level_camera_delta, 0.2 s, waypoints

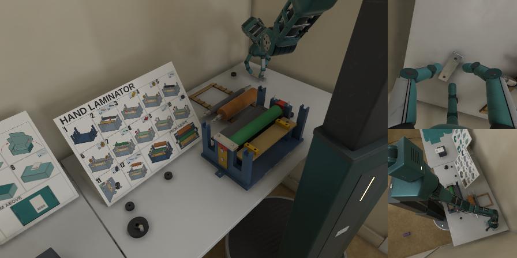R 258 658 1137, -1 100 -1, -79 -1 -61, 49, tips 0 -33 152, 28 16 152, -28 16 153. Base. Camera 695, -5 66 75, 100 7 0

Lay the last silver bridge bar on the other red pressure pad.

R499512501500500500501t500500500i500500500m501500499 B500500500
